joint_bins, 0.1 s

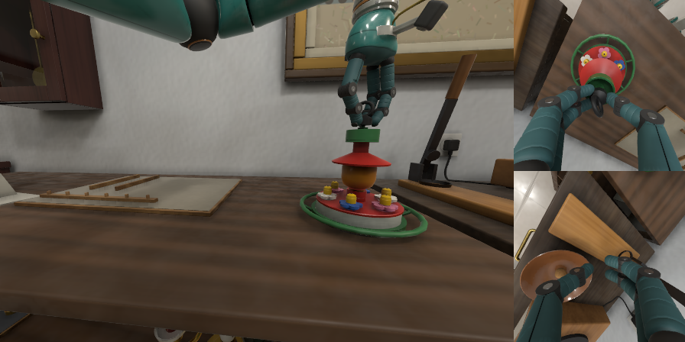R joints 131 66 -100 63 -56 68 134, 694 -243 160, 25 31 -92, 36 85 39, 15, tips 0 -17 145, 12 16 147, -12 16 147. L joints 126 48 -69 87 -80 101 -143, 536 51 186, 6 0 -100, -84 53 -5, 15, tips 0 17 145, 12 -15 146, -12 -15 146. Torso joints 365. Base. Head 31 10. Camera 172 49 144, 84 51 -17, 52 -85 0

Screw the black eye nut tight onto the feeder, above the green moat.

128 128 128 128 128 128 128 31 128 128 128 128 128 128 128 128 128 127 128 129 129 128 128 117 1 128 128 128 128 128 128 128 128 128 128 128 128 128 128 128
